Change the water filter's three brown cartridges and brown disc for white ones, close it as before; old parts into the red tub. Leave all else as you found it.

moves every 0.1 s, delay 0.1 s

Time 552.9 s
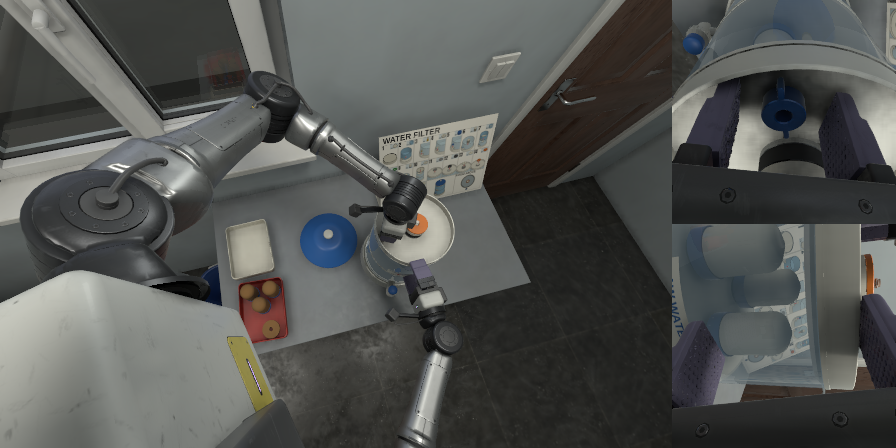C569 R551692292477517596496402517094e524657180 L536684318500600500527500596056e468610353 E560569

hold
hold
hold
hold
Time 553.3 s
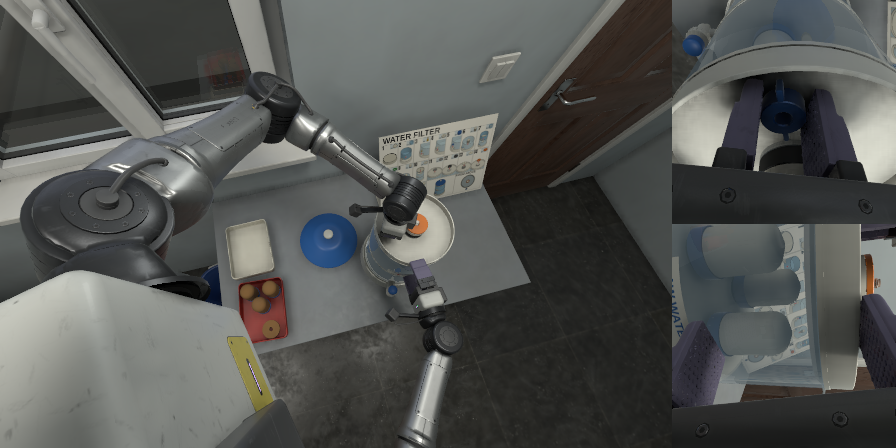C569 R551692292477517596496402517094e524657180 L536685318500600500528500596026e468610353 E560569

hold
L499499499
L499493499
L500485500
L500474500
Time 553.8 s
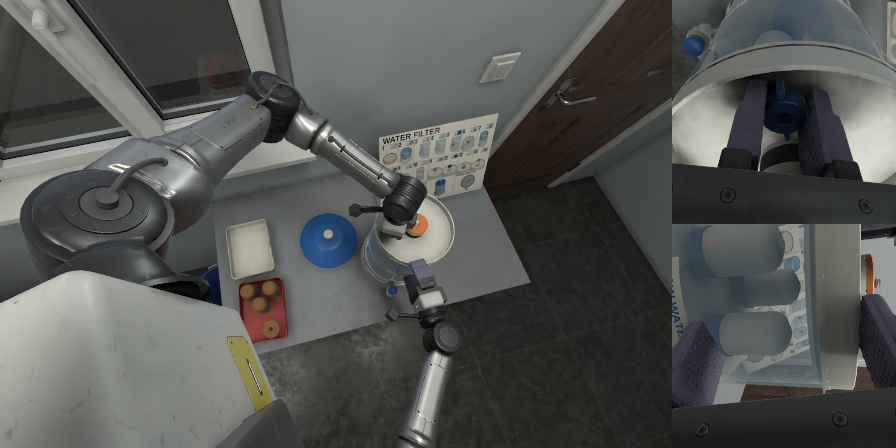C569 R551692292477517596496402517094e524657180 L536683318500600500528500596026e468610353 E560569

L500466499500497500500
L503470500500481500500e500489505
L506481500500463500500e503497501
L508491499500452500500e504505497
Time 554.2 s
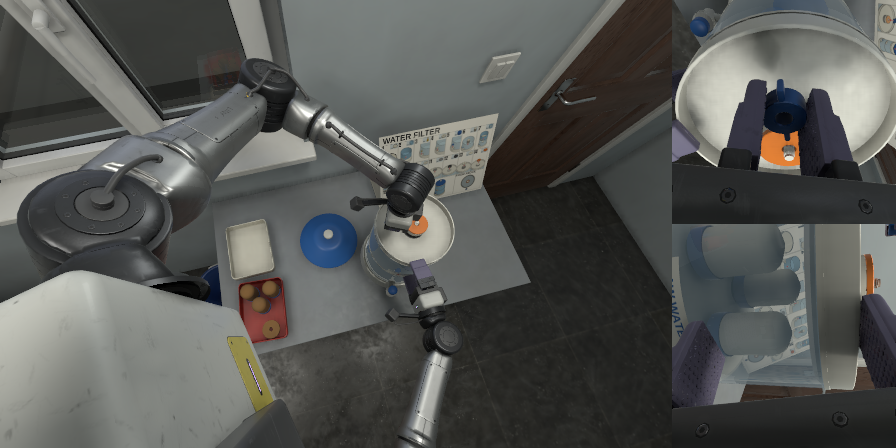C569 R551692292477517596496402517094e524657180 L537671318500600500517500599026e467605356 E560569

L509497499499447500500e504510494
L509500500499445500500e503512493
L509501501500445500500e503513492
L509501500500445500500e504513492
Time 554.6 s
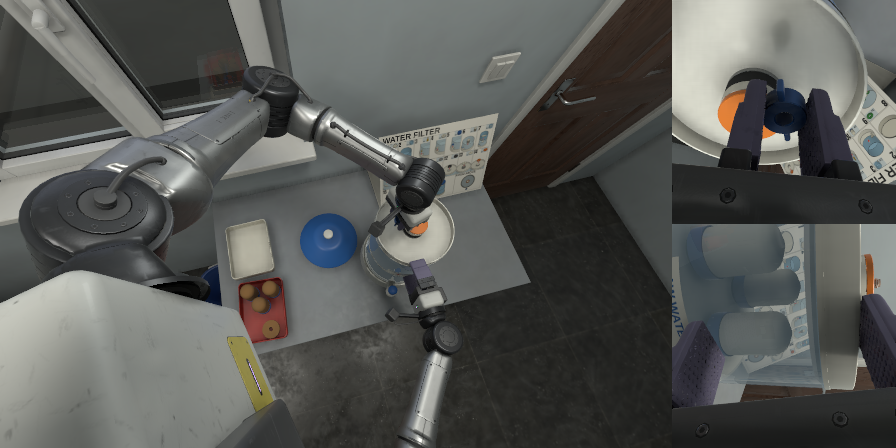C569 R551692292477517596496402517094e524657180 L540668318500600500444500583026e468608354 E560569

L509501500500444500500e504512492
L509501500500444500500e504512491
L510500500500445500500e505513490
L509500500500445500500e504513490
